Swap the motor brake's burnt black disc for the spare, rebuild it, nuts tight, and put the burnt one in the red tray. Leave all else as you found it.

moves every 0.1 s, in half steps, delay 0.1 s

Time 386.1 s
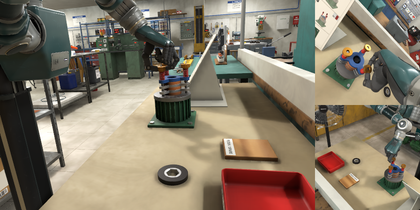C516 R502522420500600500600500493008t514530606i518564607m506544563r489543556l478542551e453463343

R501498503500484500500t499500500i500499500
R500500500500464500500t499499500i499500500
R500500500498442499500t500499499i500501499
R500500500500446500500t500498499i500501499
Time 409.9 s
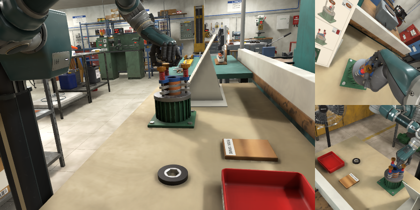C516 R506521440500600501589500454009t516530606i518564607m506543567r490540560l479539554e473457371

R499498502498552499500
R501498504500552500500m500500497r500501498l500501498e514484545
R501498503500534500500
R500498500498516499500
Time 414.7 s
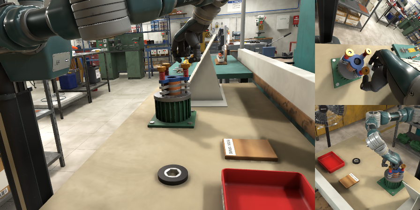C516 R521517427500600500442500581021t517522606i517573608m506543574r490540566l478539560e475484363

hold
hold
hold
R497514503t500504500i500496500
R499528504t500506499i501494498m500500499r500500499l501500499
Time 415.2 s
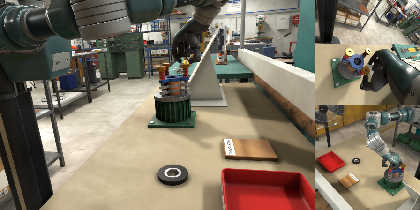C516 R521517427500600500442500581021t517522606i517572608m506543574r490540566l478539560e475484363

R499526504t500501500i500498500m500501500r500499500l501500500
Rt501504500i501496500m500500501r500499500
Rt501507500i501496501m500500501r500500501
Rt500506500r500501500
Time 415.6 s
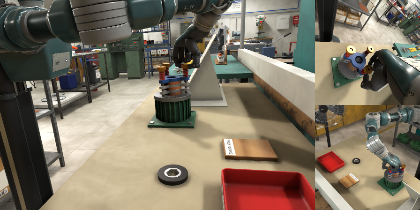C516 R522521428500600500442500582014t517526606i518567607m506544575r490540566l479539560e475486363

Rt500499500i500499500
Rt501511495i502487494m500500498r500500498l500500498
Rt503523488i504477486m500500497r500500497
Rt504530482i506474480m500500497r500500497l500500497
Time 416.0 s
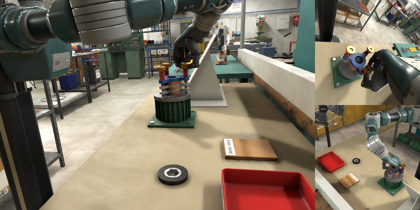C516 R522521428500600500442500582010t517528606i518564607m506544573r490540565l479539558e475486363

Ri505475482m500500497r500500497
R497498501500506500500t505530482i506473482m500500497r500500497l501501497
R496498501500538500500m500500497r500500497
R496498501498574499500m500500497r500500497l501501498e457498440
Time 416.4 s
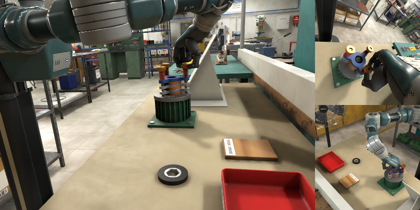C516 R522522428500600500450500587009t516530606i518564606m506544569r490540561l479540555e474486361

R496498501499594497500m500500497r500500497l500500498
R495498502501598498500
R497498503501600498500t506528482i506473482m500500497r500501498l500500498e446482443
R497498503500594500500t507527483i506474483m500500497l500501498
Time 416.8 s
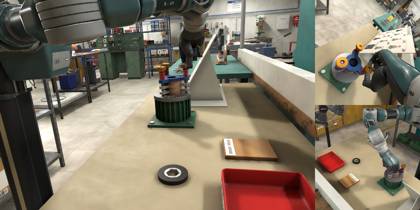C516 R522522427500600499516501599008t514530606i518564607m506544566r490540558l479540553e463484347

R496498505501560498500
R498498506503524499500t507526484i505475484m500501498r499501499l500501499
R498498506t508526484i505475485
Rr500501499
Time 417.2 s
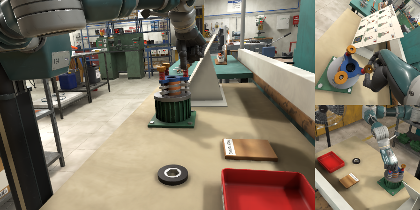C516 R522521427500600501541500591009t514530606i518564607m506545563r490542557l478541551e460482344

R498498506498508499500t508525485i505476486r500501499
R499498504498538499500
R499498504498572499500e484470490
R499498504499588497500
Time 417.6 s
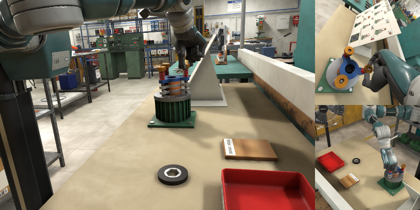C516 R522522427499600500562501578009t516530606i518564607m506545562r490542556l478541551e458479343

R499498504499592497500t506524486i505477487r500501500
R498498506500594500500
R500498506500596500500e529472532
R502496507499572497500
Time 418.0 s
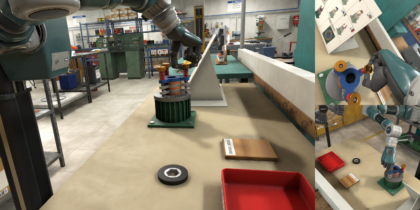C516 R521522426499600501597501525009t515530606i518564607m506545562r490543556l478541551e460473346

hold
R502496505499510497500
hold
hold
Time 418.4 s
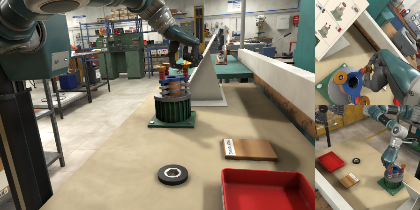C516 R521522426500600500599500510009t514530607i518563607m506545562r490543556l478541551e462472348

R501498504500540500500t508524486i505479488
R499498504500578500500e541478553
R499496504498598499500
R501496504498600499500
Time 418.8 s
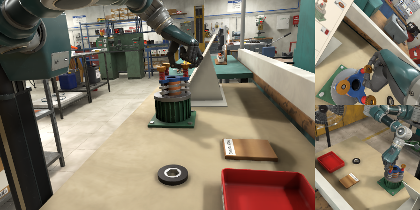C516 R521522426500600501595500468009t515530607i518564607m506545562r490543556l478541551e468469356

R501498503498602499500e550480581
R501496503498596499500e537458581
R501496503498562499500
R502496501498526499500e508482526
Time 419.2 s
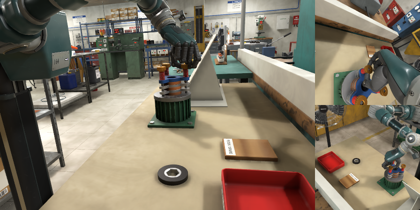C516 R521522427500600500561500421009t514530606i518564607m506545562r490543556l478541551e476463370

hold
hold
R499496497500492500500t507519490i503483491e491484495
R497496497500476500500t503507498i501493498e482472485
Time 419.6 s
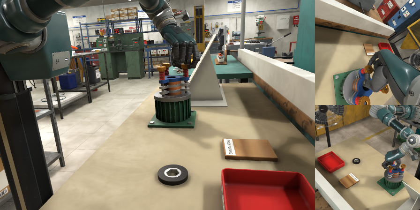C516 R521522427500600500561500421009t514530607i518564607m506545562r490543556l478541551e475461371

R498496495500454500500t500499500i500500501
R499498496500440500500i500501500
R499498497500456500500t498499499i500501499
Rt498498499i500502499
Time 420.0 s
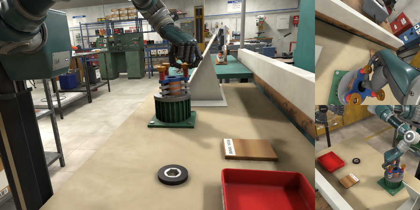C516 R520522426500600500584500445013t515527607i517565608m506545562r490543556l478541551e470460363

Rt498495499i499506499m500500502r500499501l500499501
Rt500494500i499506500m500499506r500500503l501498503
Rt502496499m500498507r500499504l500498505
Rt503499500m500499507
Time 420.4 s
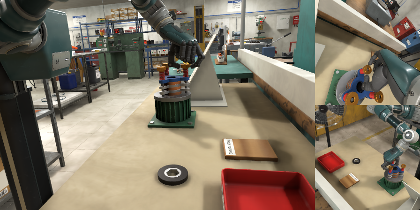C516 R521521426500600500584500446021t514521607i517571608m506543568r490542559l479539554e470460363

Rt503503500i500497500m500500506r500498507l500500506
R499500504t502503499i501496499l501500504
Rt501512497i502489496m500501500r500499502l501500501
R501500504t500503500i500497500m500500501r500500501l500500501
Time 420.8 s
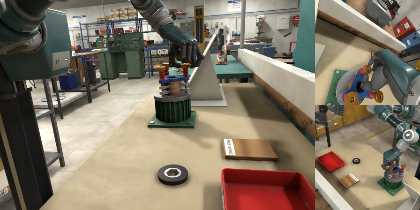C516 R521521426500600500584500446014t517526605i518566606m506543573r490540565l479539559e470460363

Rt500497501i500497502m500500501
Rt501507498i501492498m499500500r499500500l500500499
Rt503521491i504481489m500500497r500500497l501500497
R497500503t504530484i506476481
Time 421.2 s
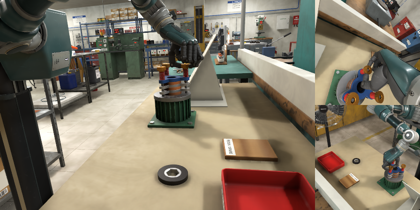C516 R521522426500600500584500446011t517527606i518563607m506543572r490540564l479539558e470460363

Rt504528485i506476483m501500497r500500497l501501497
Rt504530484i506474483m500500497r500500497
R501496504500502500500m500500497l500500498
R501496504500520500500i506473482m500500497r500500497l500500498e509492518
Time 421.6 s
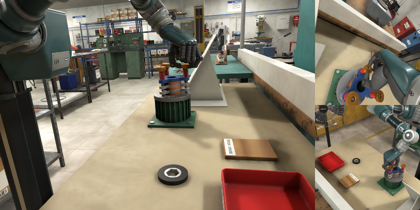C516 R520522426500600500584500445009t516530606i518563607m506543568r490540561l479540555e471460363

R501498503500540500500t505528482m500500497l500500498
R501498503498552499500
R501498503498552499500t507528482m500500497r500501498l500501498
R501498503500534500500
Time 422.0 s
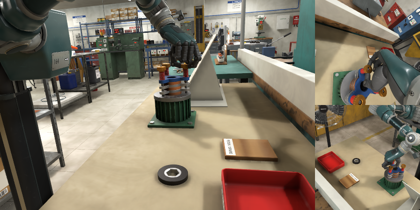C516 R520522427500600500563500423008t512531606i519564607m506543565r490540558l479540553e474459371

hold
R500498500500504500500m500501499r499501499l500501499
hold
R502498501498506499500e500492506
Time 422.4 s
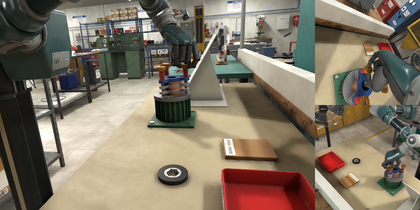C516 R520522427500600500559501419008t511531606i519564607m506544563r490541557l478541551e475459372

R503498503498518499500t512527482r500502499e503482520
R503498503500530500500e506476532
R504498501500524500500
R504498501
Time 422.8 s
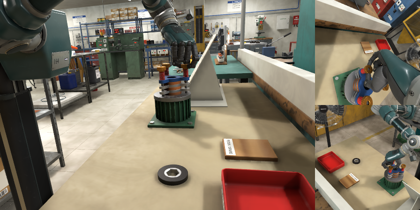C516 R521522427499600500548500412008t511531606i519564607m506544563r490543556l478542551e476456376

hold
Rt513528481m500501500
R503498499501500498500t510522487i503478487
R501498498501484498500t504508497i501491497m500499500
R497498497500468500500t500499500i499500500m500499500
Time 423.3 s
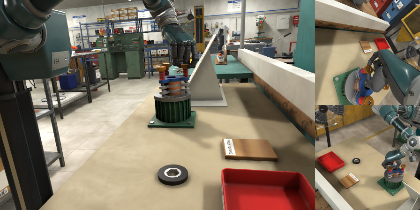C516 R521521427500600500549500413009t511531606i520564607m506545563r490543556l478542551e475456375

R497500497500468500500i499501500
R497500497500476500500t500499499i500501499
Rt499498499i500501499
R500498500500494500500t500494499i500505500m500500502r500499501l500499501
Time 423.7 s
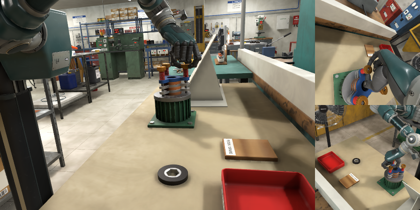C516 R520521426500600500566500424012t511528607i519566607m506544563r490543556l478542551e473456371

R499498502t503492500i499507500m500499506r500499502
Rt505493500i498505501m500499507r500498506l501498505
R497494503t504498500m500500506r500499504l501499504
R497474503t503501500m500500505r500499507e493484502
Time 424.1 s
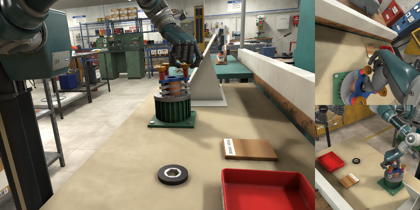C516 R521521426500600500567500425023t514520606i517572608m506543569r490541560l478540554e473456370

R497452501r500499505l501499503e489474502
R499440502m500500502r500499503e487472502
R499442502r500500502l500499502
R499462502r500500501l500500502
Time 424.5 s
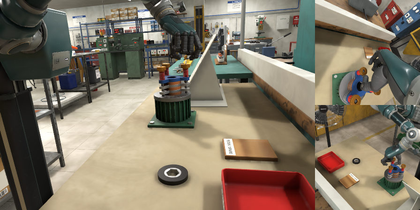C516 R521512426500600500566500425021t516521607i517572608m506543573r490540565l479539558e470450370

R497480501m500500501
hold
hold
R499500504
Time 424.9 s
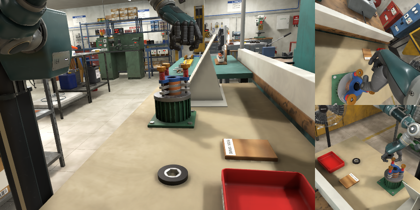C516 R521508426500600500567500425021t516521607i517572608m506543574r490540566l479539559e470449370

hold
Ri500501500
Rt501498504i500504506m500500504
Rt501490513i501514514m499505522
Rt501478516i502525515m498528543
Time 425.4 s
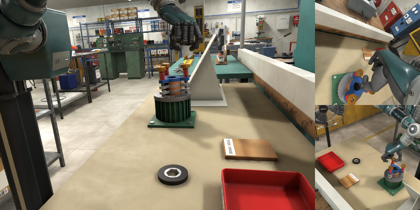C516 R521508426500600500567500425024t517520609i516576612m506543578r490540566l479539559e470449370

Rt500471511i504527508m498552542
Rt500477504i506514503m499554525
Rt498489500i505506500m503533506
Rt498497499m502516500
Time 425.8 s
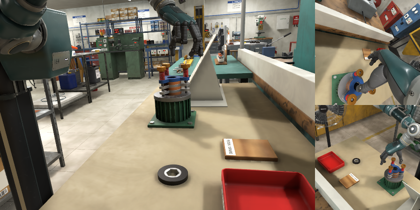C516 R521508426500600500567500425096t517489624i522605625m504597625r490540566l479539559e470449370

hold
hold
hold
hold
hold
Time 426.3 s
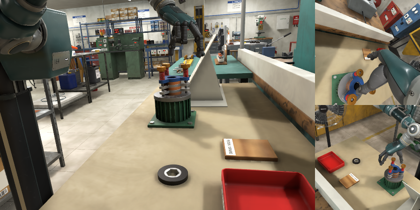C516 R521508426500600500567500425096t516488623i523605624m506606625r490540566l479539559e470449370

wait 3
R490500469500490500500t499504501i500499500m500498500
R481502434500476500500t499512501i500493501m500492500
R475502404500468500500t500517501i500488500m500487500
R475502398500464500500i500487500m500487500e415524392
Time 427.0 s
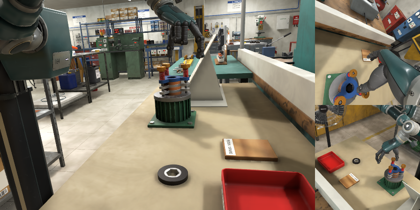C516 R518509414500600500576500435083t515500624i523597625m506598625r490540566l479539559e462452357

R475502398500462500500t500506500i500490500m500489500
R472502399500462500500t500502500m500495500
R473502397500462500500t500504500i500498500m500499500
R473504397500462500500t500501500i500499500m500498500
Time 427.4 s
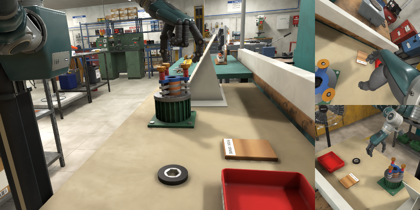C516 R513509393500600501591501458066t515506624i523588625m506589625r490540566l479539559e441461336

R474506400500462500500
R475510402500462500500
R476520407498462499500
R478530414498462499500
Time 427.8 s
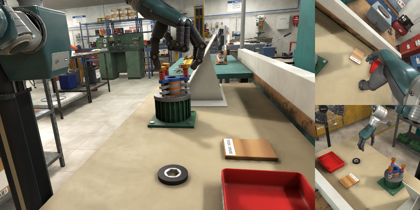C516 R509512372500600500599500484065t515507624i523587625m506587625r490540566l479539559e420475324

R479542422500462500500
R480552429500462500500
R483568441500462500500
R484582450500462500500
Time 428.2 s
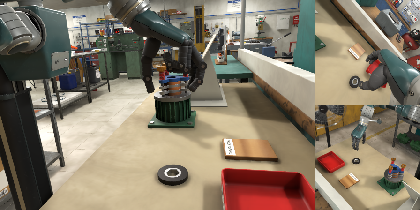C516 R505523357500600501599500512065t515507624i523587625m506587625r490540566l479539559e406484322

R488594462500464500500
R490600475498468499500
R493596489498472499500
R495582496500478500500
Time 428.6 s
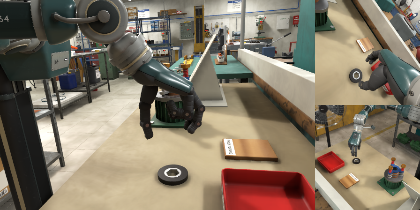C516 R504543351500600500594500534065t515507624i523587625m506587625r490540566l479539559e403487322

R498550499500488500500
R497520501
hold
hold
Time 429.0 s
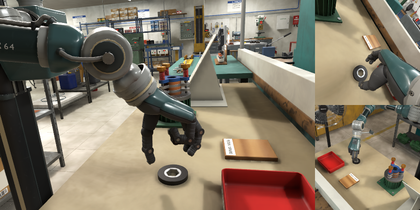C516 R504550350500600500592500539065t515507624i523587625m506587625r490540566l479539559e404487322

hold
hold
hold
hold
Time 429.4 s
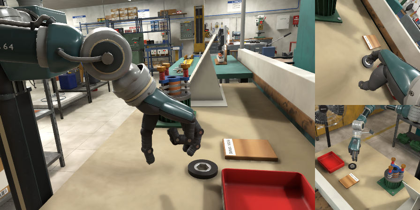C516 R504550350500600500592500539065t515507624i523587625m506587625r490540566l479539559e404487322

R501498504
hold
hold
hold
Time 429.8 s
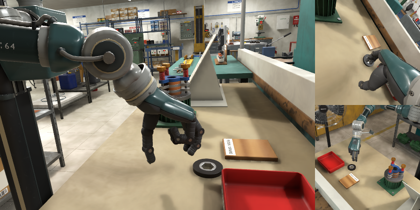C516 R504549350499600500592500539065t515507624i523587625m506587625r490540566l479539559e404487322

R515482505
R537468509
R564472516
R578490519
R572512517
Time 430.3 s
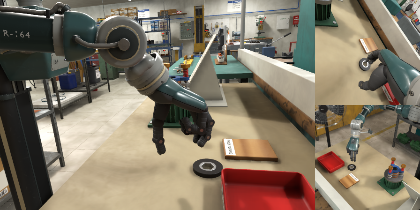C516 R513545352499600500592501539065t515507624i523587625m506587625r490540566l479539559e416484323

R553524512499500497500
R525522507
R507510505
hold
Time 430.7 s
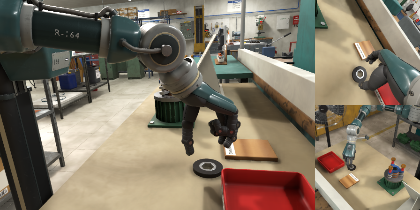C516 R523549354500600500592500539065t515507624i523587625m506587625r490540566l479539559e424484325

R497500503
hold
hold
R495520502500504500500
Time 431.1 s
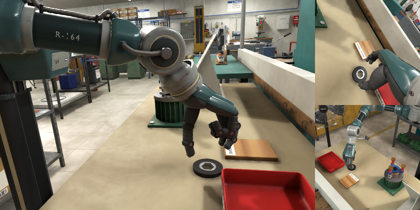C516 R523549354500600500592500539065t515507624i523587625m506587625r490540566l479539559e424484325

R493542502500508500500
R493550502
R495542502e511504504
R497524503
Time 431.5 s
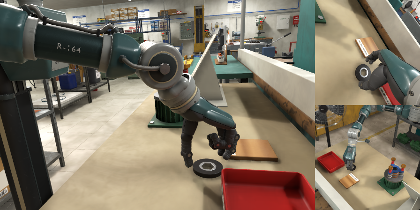C516 R522557354500600500593500536065t515507624i523587625m506587625r490540566l479539559e425485325

R497508501
hold
R497504501t500503500i501497500m500497501
Rt500509500i501491500m500492500
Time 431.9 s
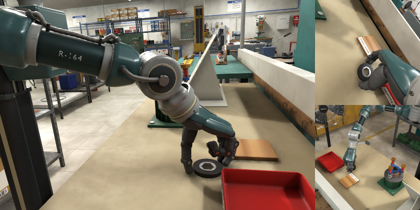C516 R523559355501600500593499536065t515507624i523587625m506586625r490540566l479539559e425485325

Rt500503500i500499500m500499500
Rt500510500i499496500m500495500r500500498l500501499
Rt501517498i499492499m500492499r500500497l501500498
Rt501523496i499488499m500488498r500500497l501500497
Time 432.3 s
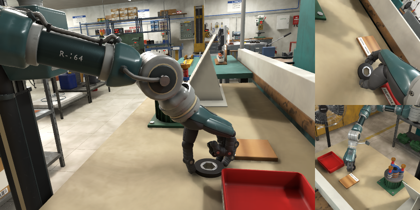C516 R523559355501600501593499536055t515513624i524582625m506583625r490540565l479539559e425485325

Rm500488498r500500497l501500497
Rt501522496i499487499m500485498r500500497
Rr500500497l500500498
Rr500500497l500500498
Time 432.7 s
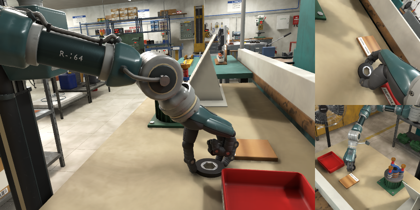C516 R523559355501600501593499536052t515515624i524581625m506583625r490540561l479539555e425485325

hold
R494498500t501523496r500501497l500501498
R494472500
R499444496
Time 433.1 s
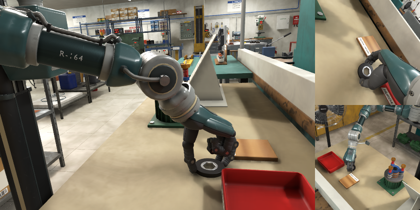C516 R522559354500600500593500536052t515514624i524580625m506582625r490541558l479540553e425485325

R512432472i499489499m500487497r499501499l500501499
R522446444
R531466420
R535482408500498500500r500501499l500501499
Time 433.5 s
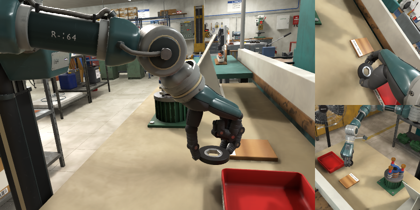C516 R526547346500600500593500536052t515514624i524580626m506582625r490541557l478541552e425483325

R536490405e542500513
R535492406500498500500e553500517
R533490414498498499500
R525494428
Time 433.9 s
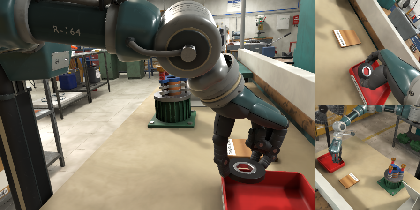C516 R534546326500600501593500537052t515514624i524580626m506582625r490542556l478542551e434484328

R513496456
R504498482
hold
R497496501
